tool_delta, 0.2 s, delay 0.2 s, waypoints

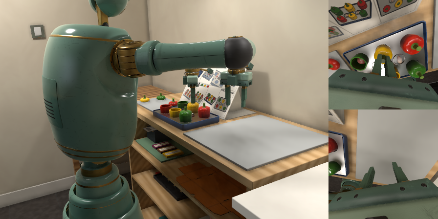R 259 312 1133, -1 100 0, 81 0 -58, 51. L 118 357 1401, 0 100 1, -10 1 -100, 11. Base. Camera 1244, -2 27 96, 100 6 0

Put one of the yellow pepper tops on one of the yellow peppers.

R501500500500501500500 L500500502500500498515 B500500500
